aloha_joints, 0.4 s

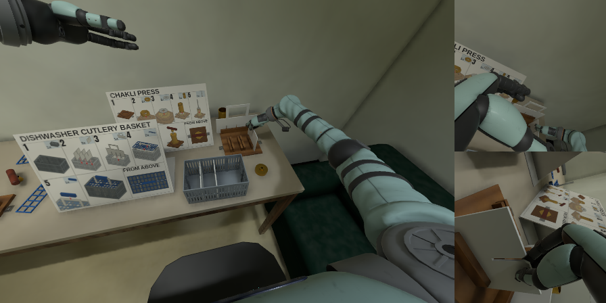R joints 56 44 -38 51 123 -70 -83, 641 -264 937, 47 5 -88, 0 100 6, 0, tips 13 33 105, 17 45 105, 3 45 105. L joints 87 79 -45 117 110 -56 138, 459 88 1364, 7 -97 -22, -90 -16 40, 81, tips 13 10 103, 18 -89 104, 3 -89 105. Torso joints 309. Base. Head -12 46. Camera 104 -17 1435, 63 -14 -76, -21 -98 1
[1.518, 1.375, -0.789, 2.050, 1.924, -0.974, 2.408, 1.00, 0.013, 0.010, 0.103, 0.018, -0.089, 0.104, 0.003, -0.089, 0.105, 0.969, 0.759, -0.669, 0.886, 2.140, -1.216, -1.451, 0.00, 0.013, 0.033, 0.105, 0.017, 0.045, 0.105, 0.003, 0.045, 0.105, 0.309, 0.000, 0.000, 0.000, -0.209, 0.804]

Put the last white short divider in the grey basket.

[1.518, 1.376, -0.788, 2.051, 1.924, -0.974, 2.409, 1.00, 0.013, 0.010, 0.103, 0.018, -0.089, 0.104, 0.003, -0.089, 0.105, 0.979, 0.787, -0.670, 0.931, 2.141, -1.229, -1.401, 0.00, 0.014, 0.042, 0.102, 0.018, 0.041, 0.103, 0.003, 0.042, 0.104, 0.309, 0.000, 0.000, 0.000, -0.209, 0.804]
